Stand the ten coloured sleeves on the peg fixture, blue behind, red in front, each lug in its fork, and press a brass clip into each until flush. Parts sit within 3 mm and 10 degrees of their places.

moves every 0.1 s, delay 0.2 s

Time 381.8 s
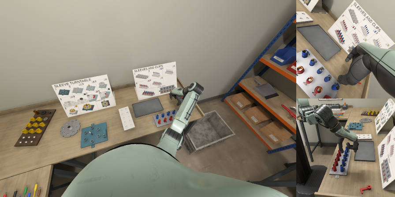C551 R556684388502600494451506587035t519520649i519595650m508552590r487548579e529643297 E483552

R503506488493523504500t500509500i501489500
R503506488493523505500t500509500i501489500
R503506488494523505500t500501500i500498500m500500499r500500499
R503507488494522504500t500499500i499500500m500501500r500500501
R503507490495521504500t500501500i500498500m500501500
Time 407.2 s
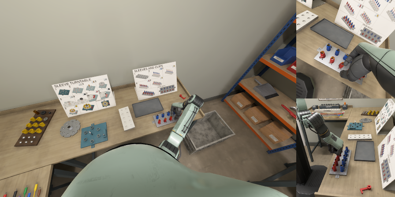C551 R552695361490594469468526591011t519535649i521577651m508552590r487548580e524653284 E483552

R522483549517486493500
R525485554519485491500
R523487552518486490500
R520490545516488490500
R516493533513492492500
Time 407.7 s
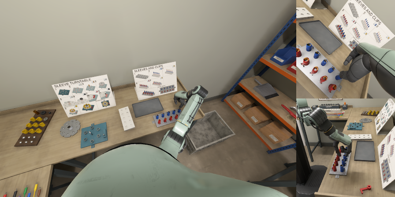C551 R564686385506600495449507585014t519533649i521579651m508552590r487548580e531644294 E483552

R511495522509495494500
R505498511505498496500
hold
R500500499
hold
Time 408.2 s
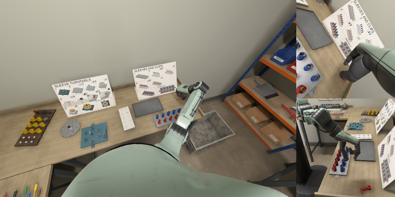C551 R570683400517598512439500580014t519533649i521579651m508552590r487548580e535638301 E483552

R500500499t500502500i500498500
R497498495498504502500t500503500
R493497489496509504500
R487500479493517507500
R482504469491525510500
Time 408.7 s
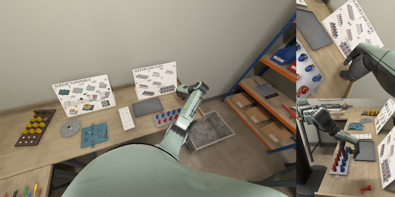C551 R569683397515599509445501583010t519535649i521577651m508552590r487548580e534640299 E483552

R481506464490529511500
R481508463490531511500
R480509462490533512500
R480511461490534512500
R481512462490534511500
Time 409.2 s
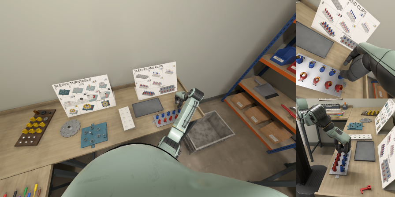C551 R559685379496599491490509599010t519536649i521577651m508552590r487548580e525650288 E483552

R482513464491532510500
R486514471493526508500
R492516482496516505500
R496514492497507502500
R499508498
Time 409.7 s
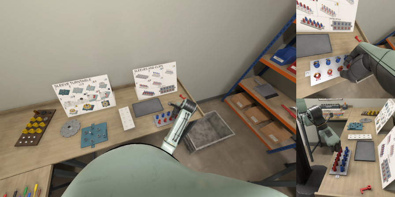C551 R549692361471595487542525587010t519536649i521577651m508552590r487548580e514659272 E483552

R500502500
R500500500500500500500
hold
R500501500
R500505500
R499508499
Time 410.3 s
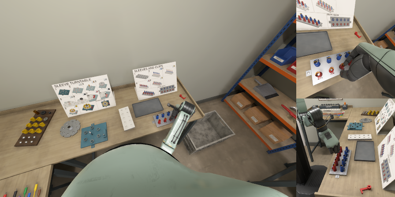C551 R548695359469594486545527585010t519536649i521577651m508552590r487548580e513660270 E483552

R499508499
R500506500
R500503500
R501502500500495500500
R502501501500484500500
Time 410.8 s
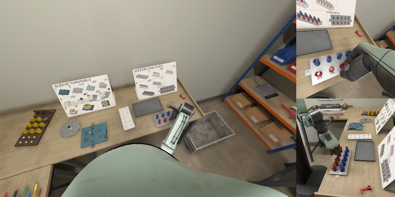C551 R548698359469594486544527585010t519536649i521577651m508552590r487548580e512660269 E483552

R503500502500477500500
R504499503500474500500
R503499503500473500500
R503500502500474500500
R502500502500474500500
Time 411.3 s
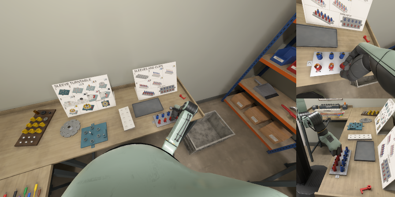C551 R549699359475594477516527595010t519536649i521577651m508552590r487548580e517658274 E483552

R502500503500474500500
R502499503500479500500
R501500502500490501500
R500500500
R500500498500500500500
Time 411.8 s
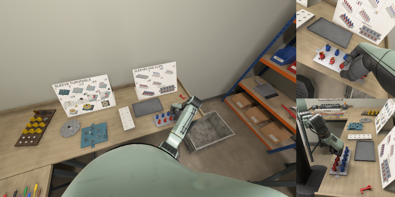C551 R551699360488594468471527592009t519536649i521577650m508552590r487548580e523653283 E483552

R500500498
R500500498
R501499499
R501498499
R500497500
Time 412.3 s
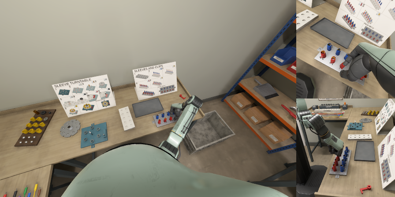C551 R551699360489594468468527591009t519536649i521577650m508552590r487548580e524653283 E483552

hold
hold
hold
R500492501501499500500t500498500i499502500
R500483505502496500500t500497500i499503500
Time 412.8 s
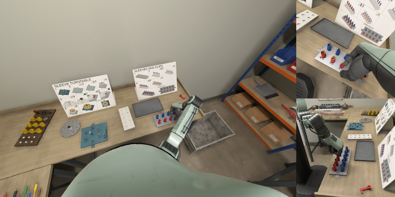C551 R552698360489594468468527591009t519536649i521577651m508552590r487548580e524653283 E483552

R501480518507488498500
R501481532513479497500
R502483543518473496500
R503485549521470494500
R503487548520472493500
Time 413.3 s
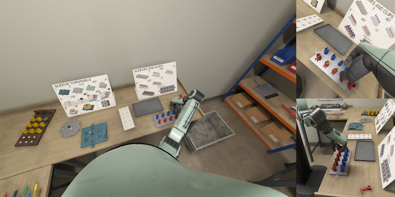C551 R552689371498598480448516584014t519533649i520579651m508553590r487548580e526650288 E483552

R502489542518476494500
R501493531514483495500
R501495521510489496500
R501497510506494498500
R500499503
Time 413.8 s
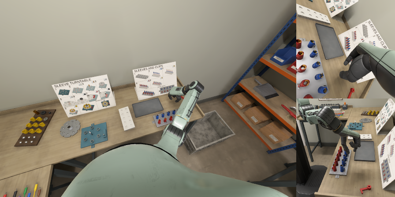C551 R554684395511598515416501555014t519533649i520579651m508553590r487548580e532639301 E483552

hold
hold
hold
hold
hold
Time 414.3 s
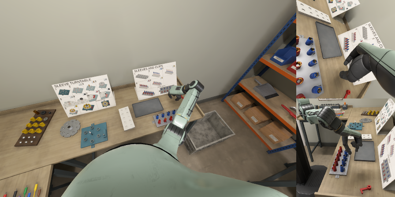C551 R554683396511598517415500553014t519533649i520579651m508553590r487548580e532639302 E483552

hold
hold
hold
hold
